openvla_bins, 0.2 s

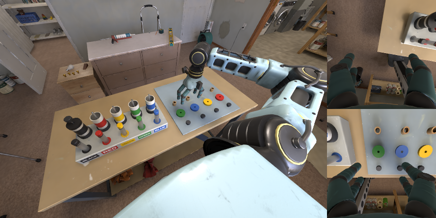R 134 -65 575, -1 62 79, 90 -34 27, 86, tips 18 -51 131, 19 51 131, -19 50 131, -19 -51 131. L -520 139 231, 0 62 79, 81 -46 36, 112, tips 19 66 131, 19 -66 131, -19 -66 131, -19 66 131. Base. Head -35 52. Camera 591, 0 -62 -79

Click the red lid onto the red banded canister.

159 120 146 128 128 128 198 128 128 128 128 128 128 128 128 128 128 128 128 128 128 128 128 128 128 255 128 128 128 128 128 128 128 128 128 128 128 128 128 128 128 128 128
